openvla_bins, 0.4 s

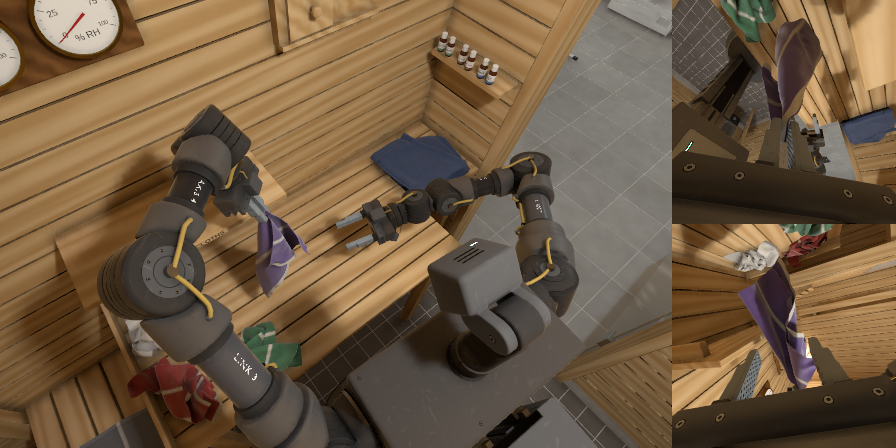R 25 30 1017, -92 37 -8, 36 79 -49, 60. L -158 -22 813, 36 54 76, 13 -84 53, 10. Base. Camera 1189, 2 -53 -85

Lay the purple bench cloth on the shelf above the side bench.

126 123 116 127 126 131 155 123 130 125 132 104 77 14 128 128 128
